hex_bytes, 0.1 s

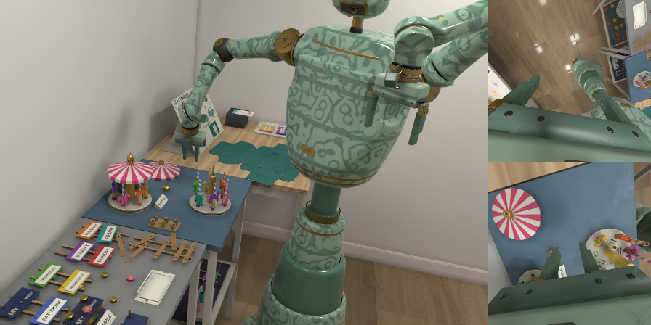R -129 791 1708, 5 97 22, 98 0 -22, 37. L 377 356 1021, 0 100 0, -65 0 76, 110. Base. Camera 948, 4 42 91, 99 -11 0

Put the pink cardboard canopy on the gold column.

81A7B98A28047EF7FCAAF800800800800800800000800800800
